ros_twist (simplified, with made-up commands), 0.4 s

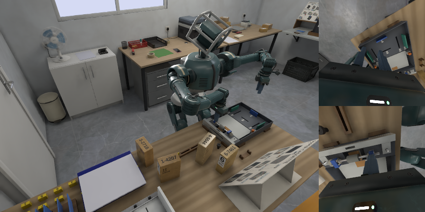R 283 -46 871, 1 0 -100, -100 -2 -1, 0. L 296 313 991, 0 0 -100, 76 -65 0, 35. Base. Camera 879 -807 1673, -70 38 -61, 49 87 -2

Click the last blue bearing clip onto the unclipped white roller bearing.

right_twist: {linear: {x: 0.000, y: 0.000, z: 0.032}, angular: {x: 0.00, y: -0.02, z: 0.00}}
right_gripper: {position: 0.000}
left_twist: {linear: {x: 0.000, y: 0.000, z: 0.000}, angular: {x: 0.00, y: 0.00, z: 0.00}}
left_gripper: {position: 0.035}
cmd_vel: {linear: {x: 0.000, y: 0.000}, angular: {z: 0.000}}
